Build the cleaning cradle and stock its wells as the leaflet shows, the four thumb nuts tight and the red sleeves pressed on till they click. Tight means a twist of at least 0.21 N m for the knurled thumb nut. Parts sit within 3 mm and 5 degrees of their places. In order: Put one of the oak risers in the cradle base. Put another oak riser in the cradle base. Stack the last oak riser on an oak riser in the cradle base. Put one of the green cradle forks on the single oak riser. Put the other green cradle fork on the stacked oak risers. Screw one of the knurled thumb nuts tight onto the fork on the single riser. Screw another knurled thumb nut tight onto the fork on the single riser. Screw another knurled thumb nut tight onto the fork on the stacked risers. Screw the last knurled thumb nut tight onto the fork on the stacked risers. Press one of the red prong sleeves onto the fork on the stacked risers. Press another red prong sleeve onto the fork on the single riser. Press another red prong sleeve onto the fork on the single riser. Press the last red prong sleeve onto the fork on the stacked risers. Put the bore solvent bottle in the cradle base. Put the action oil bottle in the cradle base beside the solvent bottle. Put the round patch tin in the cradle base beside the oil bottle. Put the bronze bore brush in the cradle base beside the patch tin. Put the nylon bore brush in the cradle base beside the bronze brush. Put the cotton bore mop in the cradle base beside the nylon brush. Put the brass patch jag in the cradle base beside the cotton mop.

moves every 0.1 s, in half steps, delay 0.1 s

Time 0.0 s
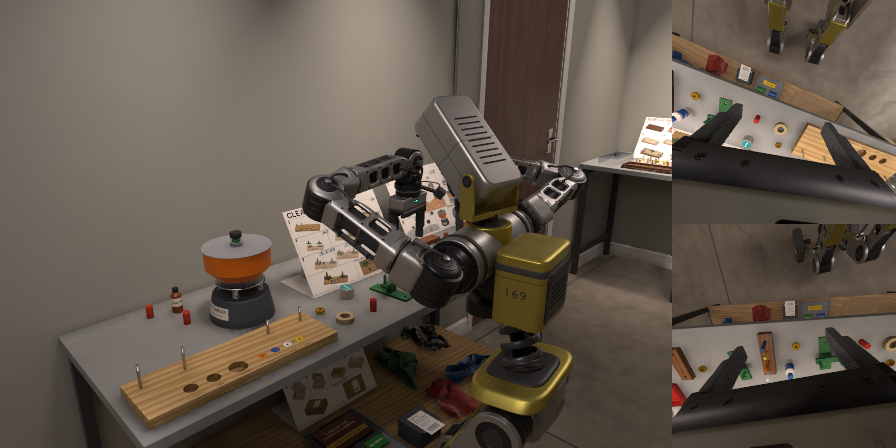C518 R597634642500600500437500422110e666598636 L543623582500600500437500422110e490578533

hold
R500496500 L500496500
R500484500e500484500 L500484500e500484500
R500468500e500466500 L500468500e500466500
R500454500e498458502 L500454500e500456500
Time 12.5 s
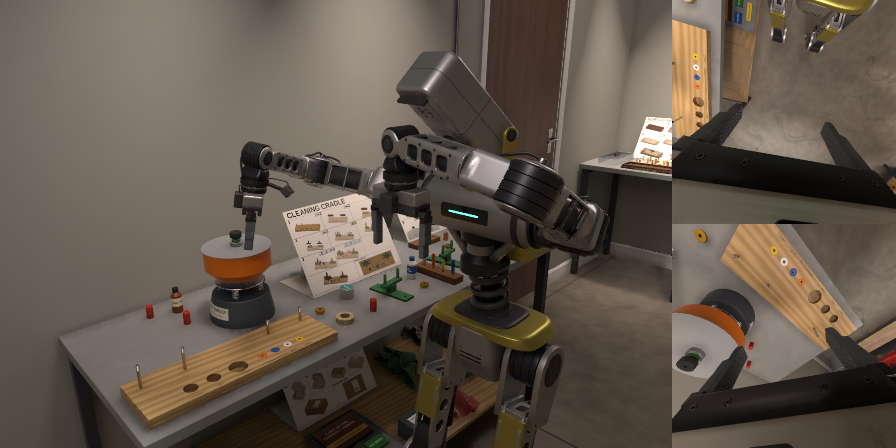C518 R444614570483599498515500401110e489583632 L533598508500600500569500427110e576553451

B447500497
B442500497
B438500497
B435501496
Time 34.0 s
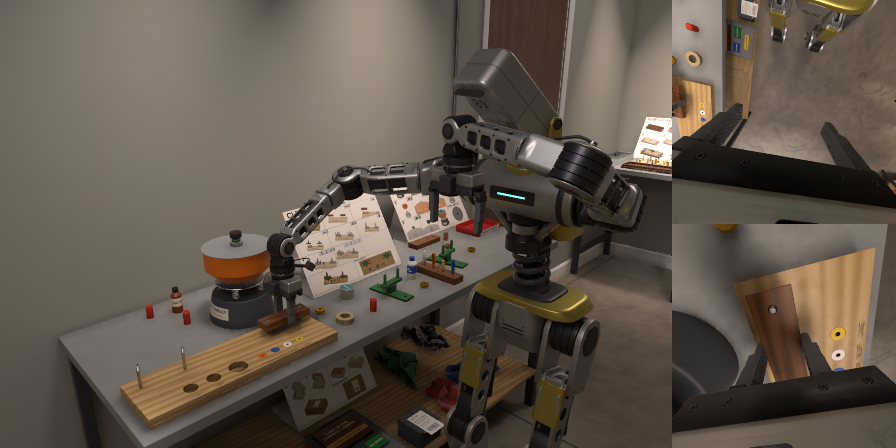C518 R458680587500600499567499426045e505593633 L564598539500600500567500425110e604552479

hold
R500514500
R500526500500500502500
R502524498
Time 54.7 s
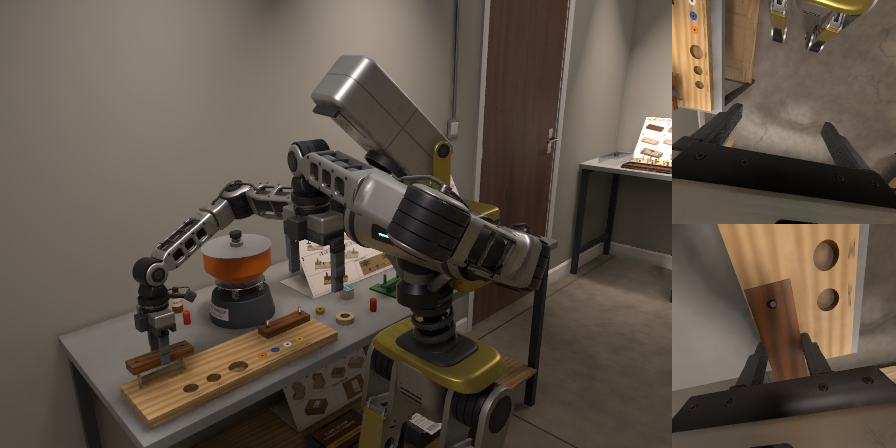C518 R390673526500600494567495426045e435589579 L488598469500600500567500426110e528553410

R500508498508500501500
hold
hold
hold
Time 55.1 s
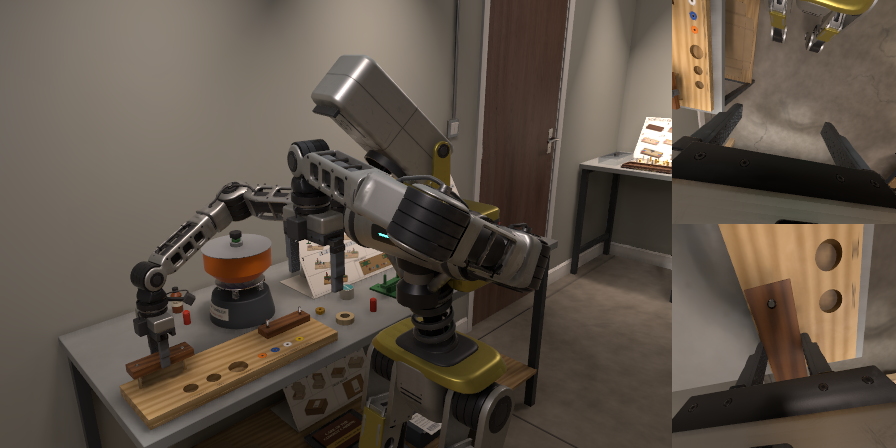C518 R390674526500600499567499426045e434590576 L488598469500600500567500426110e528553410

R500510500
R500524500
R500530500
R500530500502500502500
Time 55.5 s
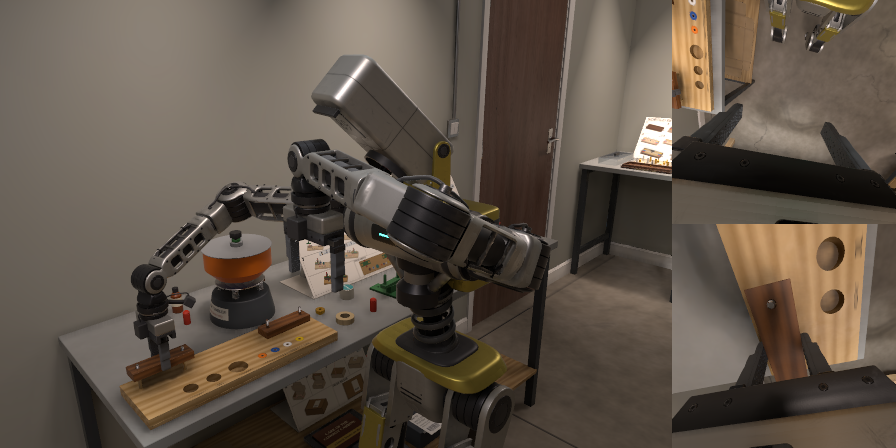C518 R390677526500600498567499426045e433590576 L488598469500600500567500426110e528553410

R502528498
R502526500
R500520500
R500512500
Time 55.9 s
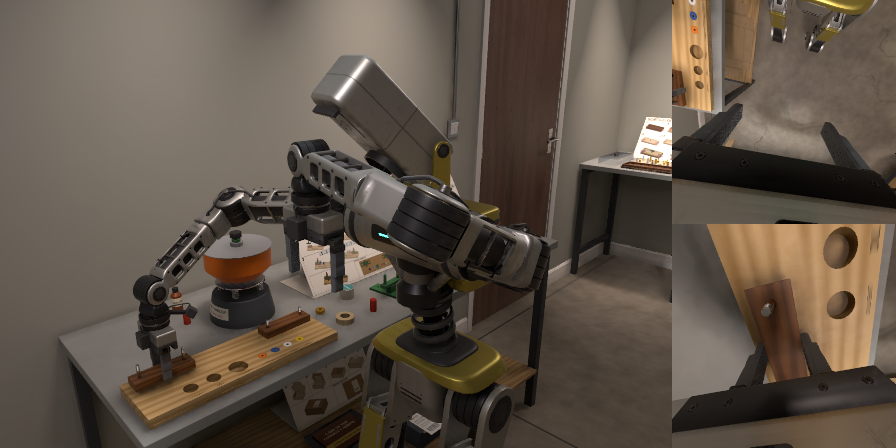C518 R390683526499600499567500426045e432592573 L488598469500600500567500426110e528553410

hold
hold
R500502500500500500513
hold
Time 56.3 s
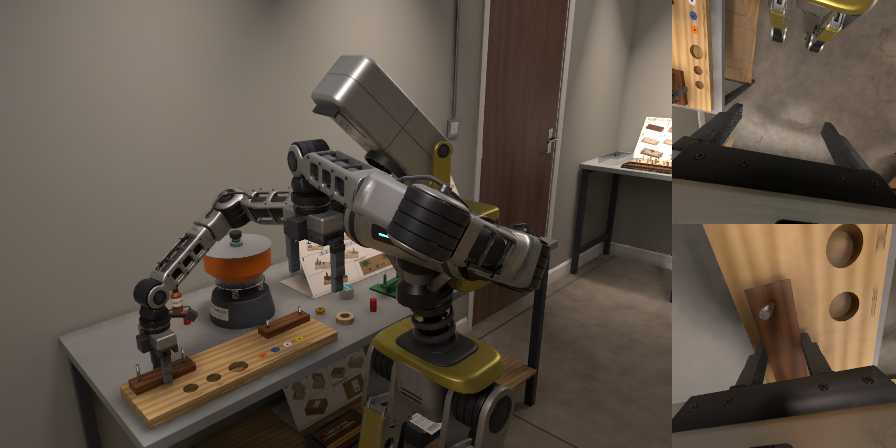C518 R390684526500600500567500426050e432593573 L488598469500600500567500426110e528553410

hold
hold
R500488500
R500468500
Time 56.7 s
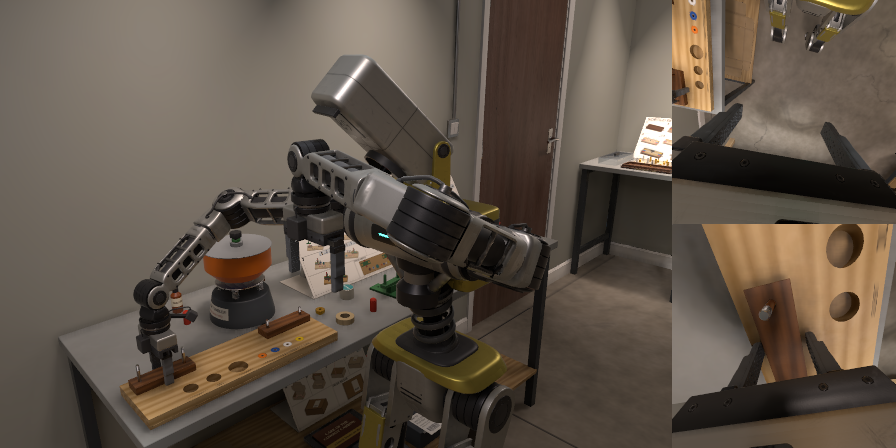C518 R390685526500600500567500426058e432593573 L488598469500600500567500426110e528553410

R499444510500502502500e510474525
R498426529500504502500
R497420551501508504531
R496426571503512506500
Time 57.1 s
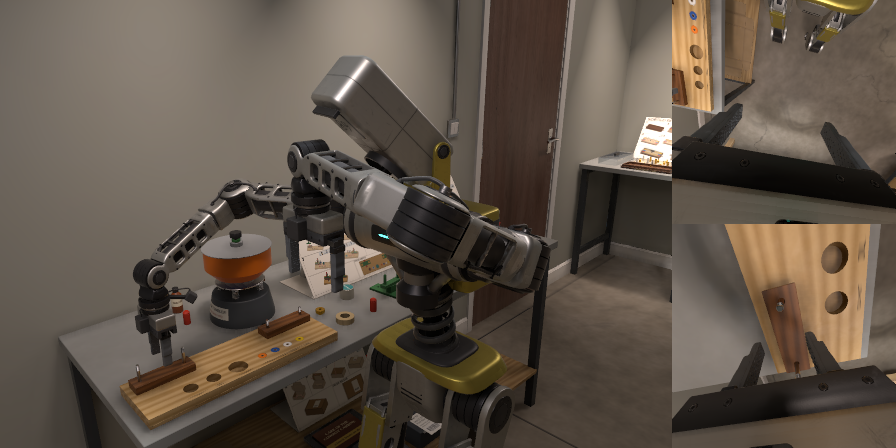C518 R390669532497600500565502424066e437588582 L488598469500600500567500426110e528553410

R496434585503514506500
R495440592503514506500
R493442594501516506500
R493444594501516506500
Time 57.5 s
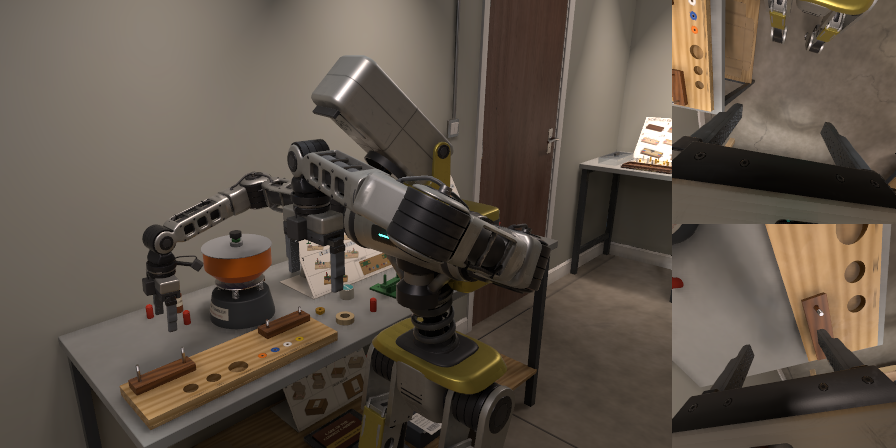C518 R389657549493600501557505418089e445587592 L488598469500600500567500426110e528553410

R493444596503516508500
R495444596503516508500
R495444594501516508500
R493444594501516508500
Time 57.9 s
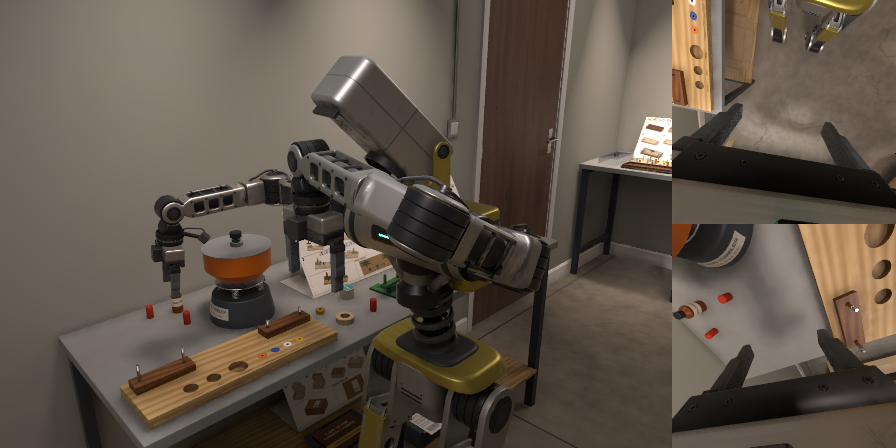C518 R387643572487599503545509411089e458589604 L488598469500600500567500426110e528553410

R493444594501514508500
R493444594501514508500
R493444594499516508500e519510509
R493442594499516508500
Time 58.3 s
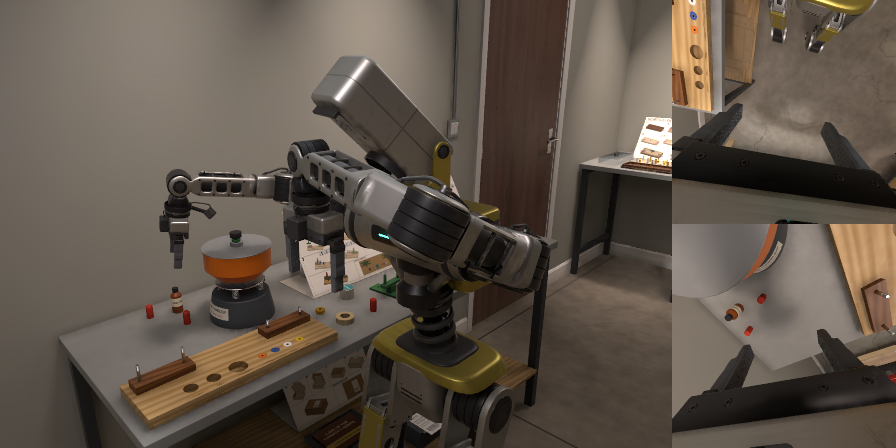C518 R385632590482598505535511407089e463590607 L488598469500600500567500426110e528553410

R493444594501516508500
R495444594501516508500
R495444594501516508500
R493442596501516508500
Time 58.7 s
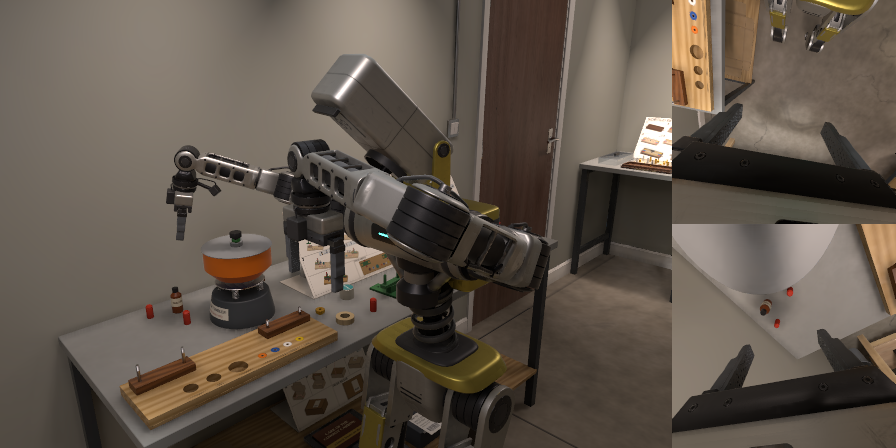C518 R384619611477597506523512403089e465590608 L488598469500600500567500426110e528552410

R490444590499514508500
R491450582499512508500
R494456572501512508500
R494464557503510506500
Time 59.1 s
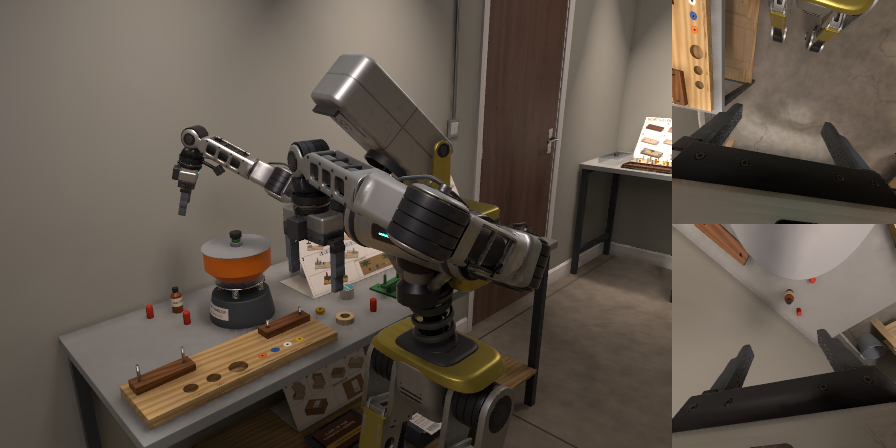C518 R383607630472596507513511401089e460587605 L488598469500600500567500426110e528552410

R496474543503508504500
R496482527
R496490515502502502500
hold
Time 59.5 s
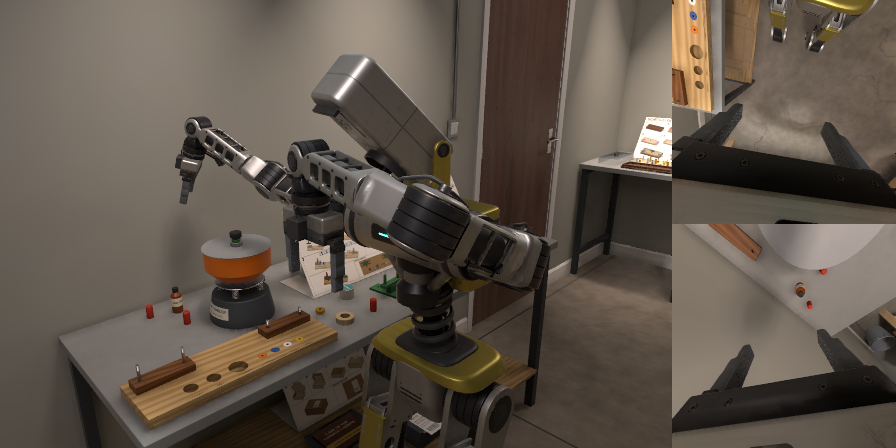C518 R382602639470595509508512401089e453583600 L488598469500600500567500426110e528552410

hold
hold
B501500495
B502500481
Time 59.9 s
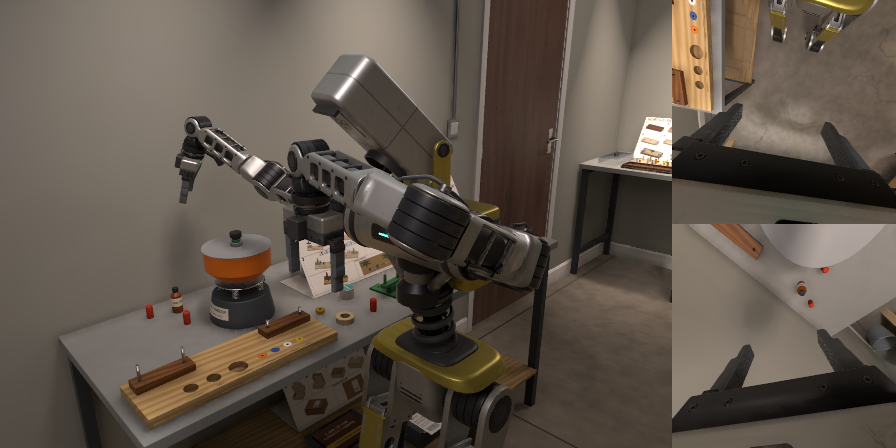C518 R382602639470595510507512401089e453583600 L488598469500600500567500426110e528552410

R500500502 B504500466
B505500461
R501500504 B504500468
R500500500
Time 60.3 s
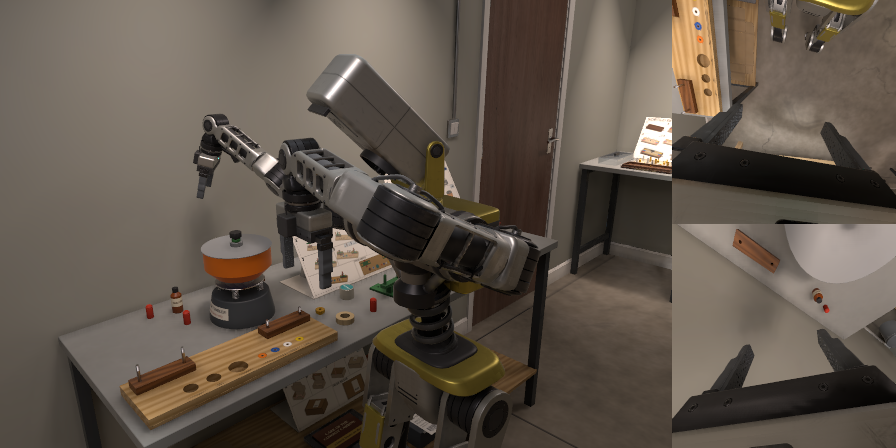C518 R394602653471595513498512401089e460583607 L483598474500600500559500419110e519552411

R497500496 B501500508
B502500529
R497498494500500500500 B504500540
R497498494 B504500538
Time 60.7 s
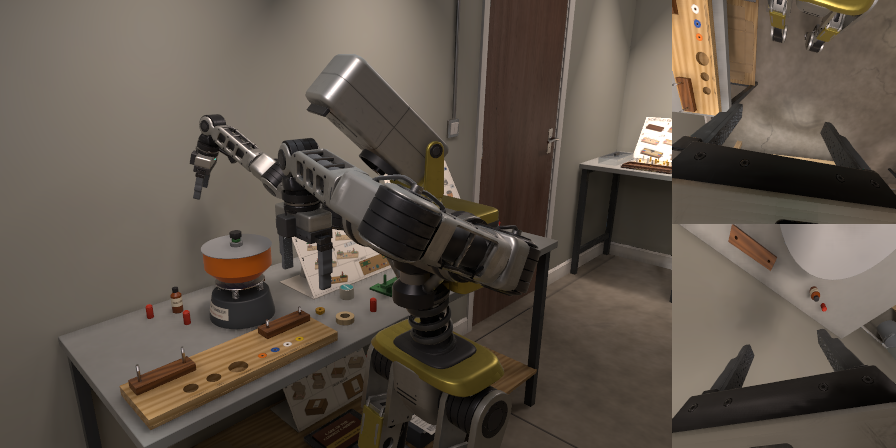C518 R388602647470595511502512401089e458583605 L484598471500600500562500422110e519552410

B503500524
B497500510
R503502506 B483500510
B467499519
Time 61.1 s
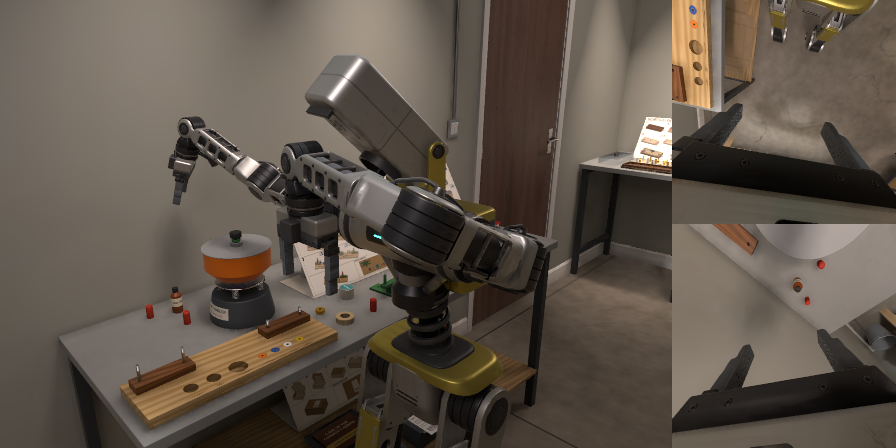C518 R378602635470595509508512401089e450583597 L486598467500600501567500426110e526552408

B456499528
R504498501 B454499530
B461499527
B474499518
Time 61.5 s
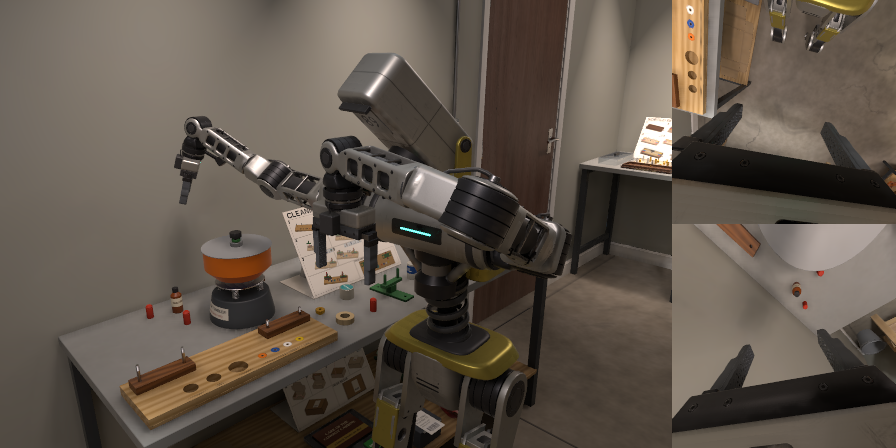C518 R383602635469595506517512402089e457583603 L505598477500600500574500432110e550552421

R496502501 B488500505
B488500492
B476500481
B461501473
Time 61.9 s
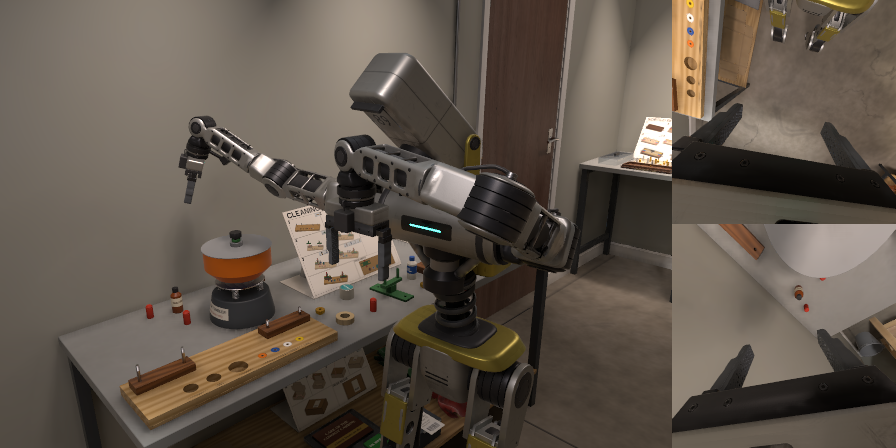C518 R386602639469595507517513402089e460583606 L508598480500600501574500432110e554552425

R510500511 B453502470
B456501473
B469500480
R493500493 B486500491
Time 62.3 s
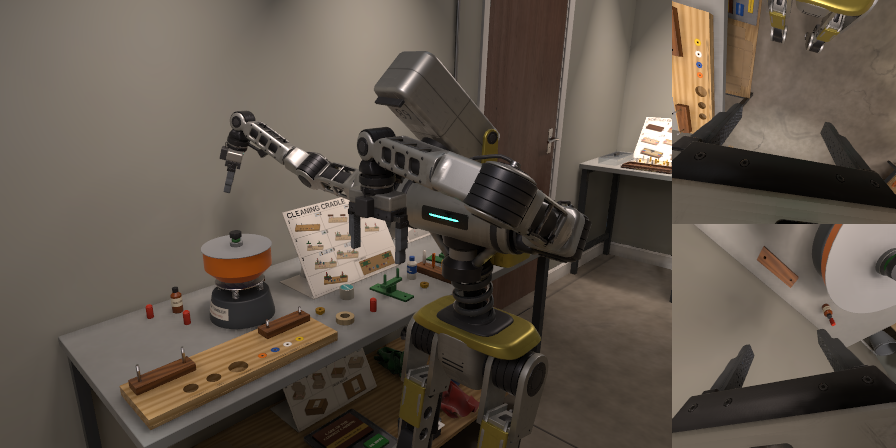C518 R413602670469595509508512401089e483583631 L519598501500600500567500426110e559552441

hold
hold
hold
hold
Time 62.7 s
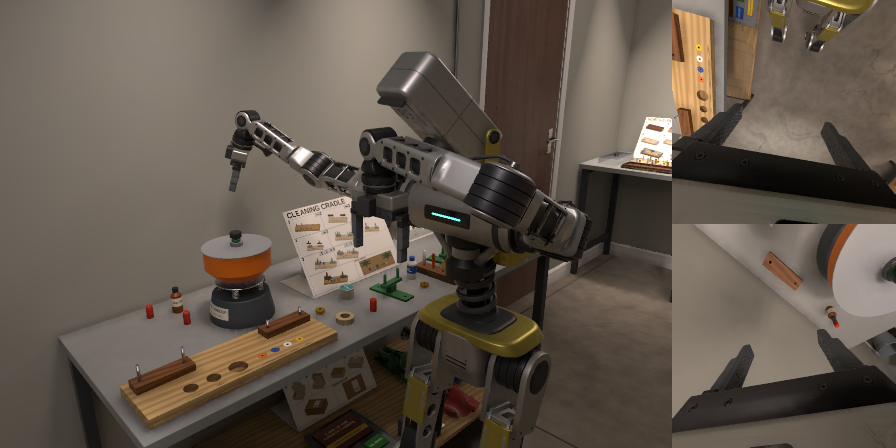C518 R412602670470595509508512401089e484583631 L519598500500600500567500426110e559552441

hold
hold
hold
R500508500e500508500 L500508500e500508500
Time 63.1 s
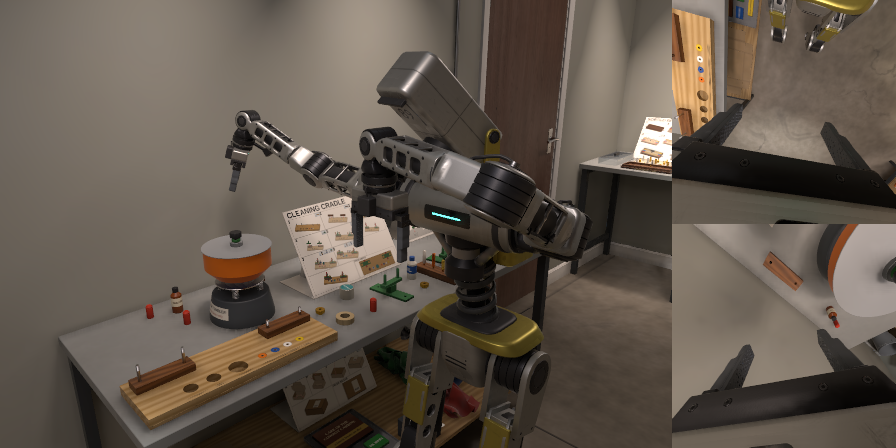C518 R412602670470595509508512401089e484583631 L519598501500600500567500426110e559552441

R500522500e500522500 L500522500e500522500
R500538500e502536502 L500538500e500536500
R500550500e507544505 L500548500e500544498
R500550500e509546507 L500550500e498546498
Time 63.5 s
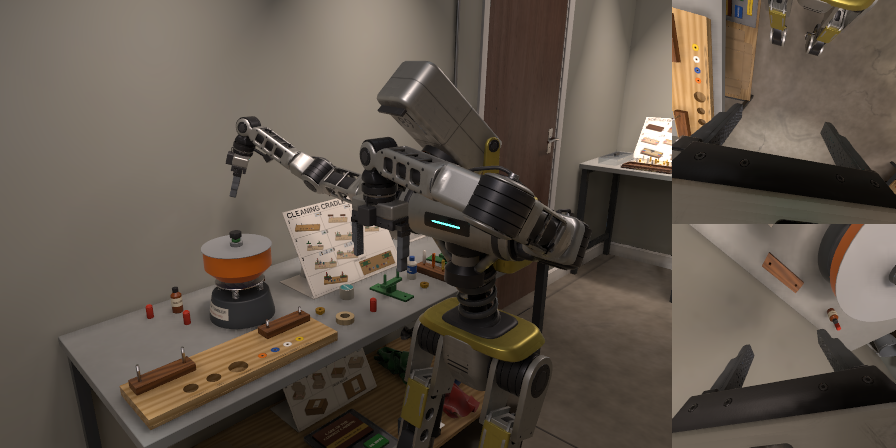C518 R412608670470595509507512401089e484587631 L519604501500600500567500426110e559557441

R500542500e505540503 L500544500e500542500
R500542500e500542500 L500542500e500542500
R500544500e500544500 L500542500e500542500
R500540498e500542500 L500540500e500540500
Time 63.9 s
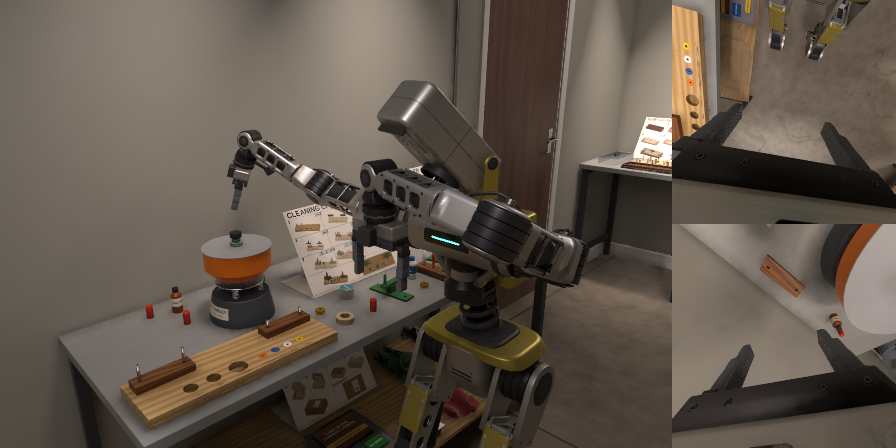C518 R412620670469595509508512401089e485599632 L519615501500600500567500426110e559569441

R500534500e498538498 L500534500e500538502
R500522500e489532491 L500522500e503530504
hold
hold
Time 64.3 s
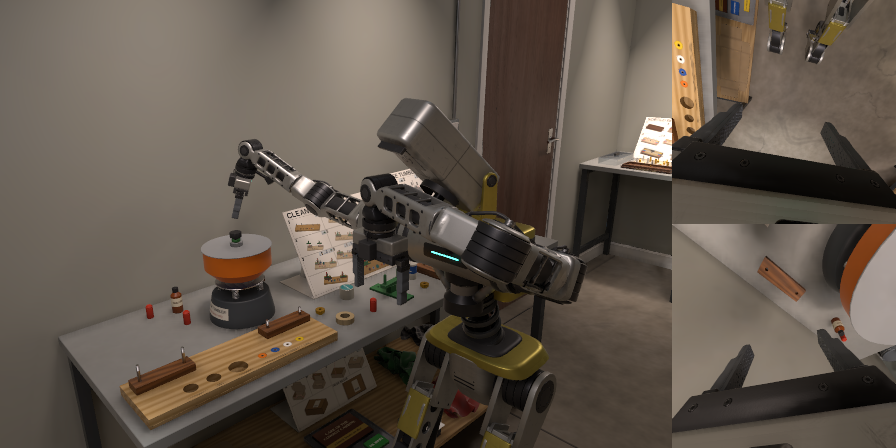C518 R412625670469595509508512401089e484605631 L519621501500600500567500426110e559575441

hold
hold
hold
R500518502
R500538502
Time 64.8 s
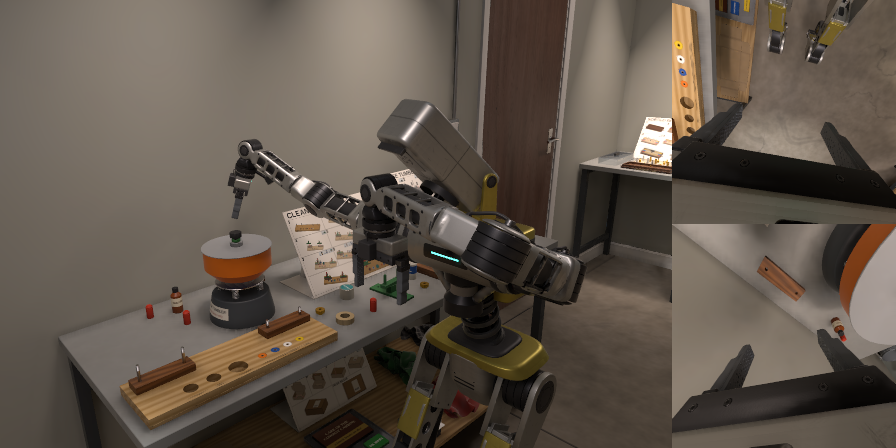C518 R412625670469595509508512401089e485606632 L519620501500600500567500426110e559575441

R502556502
R502564502
R500562500
R500550500
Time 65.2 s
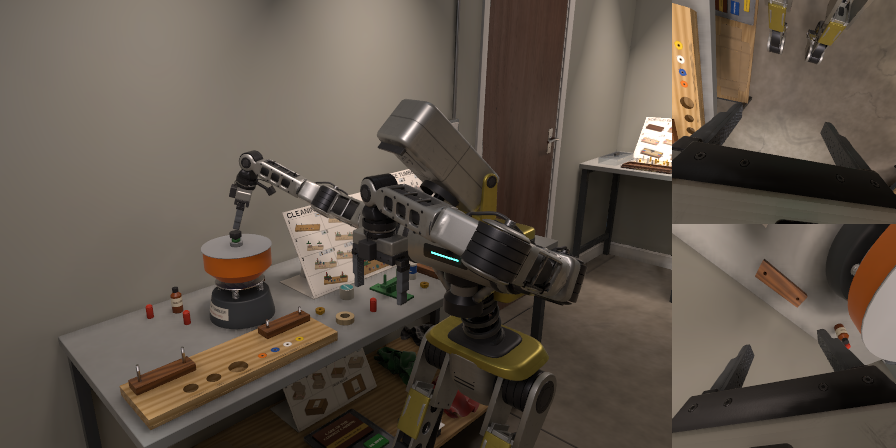C518 R413636670470595510507513401089e490609636 L519620501500600500567500426110e559575441

R502534500
R502522500
R500512500
R498504498500500498500
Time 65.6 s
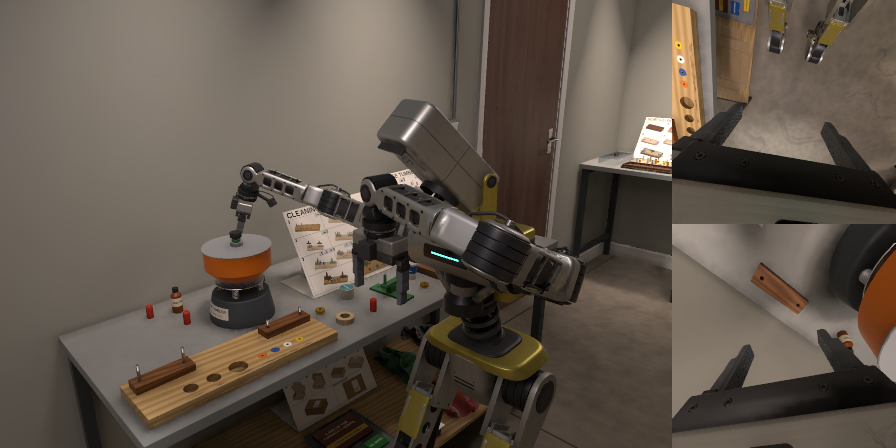C518 R413644670470595509507512401089e493611638 L519620501500600500567500426110e559575441

hold
R500498500500500500500
hold
hold
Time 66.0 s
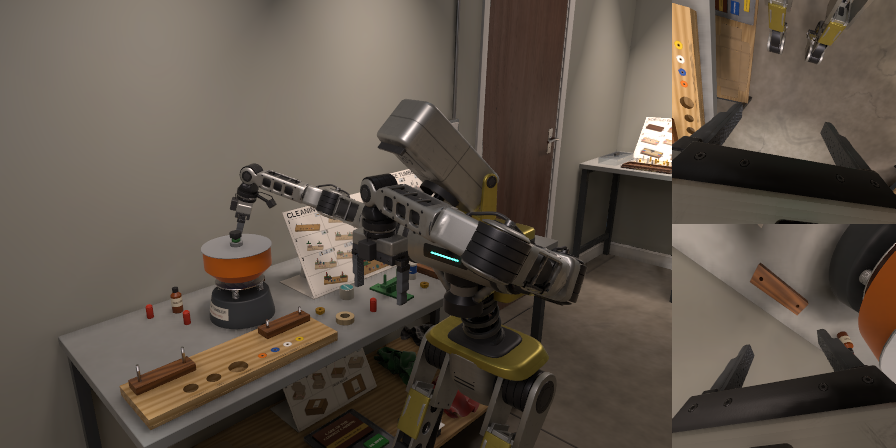C518 R412644670470595509507512401089e493611637 L519620501500600500567500426110e559575441

Re505486505
Re509474505 Le500498500
Re508472503
Re506474503
